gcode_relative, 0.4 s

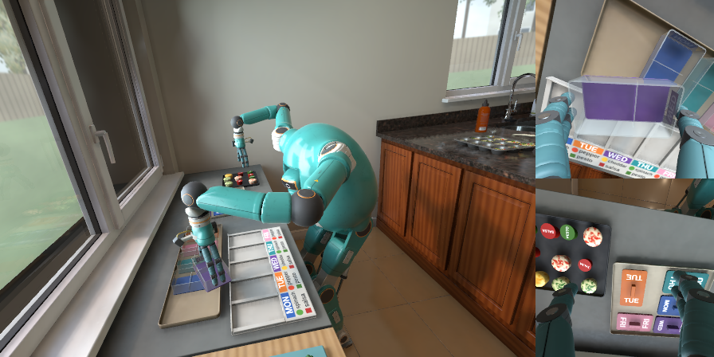R 248 -478 185, 0 0 -100, 0 100 0, 126, tips 0 -75 146, 12 74 147, -12 74 147. L 567 296 107, 0 0 -100, 19 -98 0, 126, tips 0 76 145, 12 -76 146, -12 -75 146. Base. Camera 582 982 604, -29 -89 -34, -93 34 -9

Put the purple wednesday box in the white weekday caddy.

T2 G91 G1 X-30.2 Y-11.4 Z-1.5 A0.2 B-0.3 C-27.1 S119.9
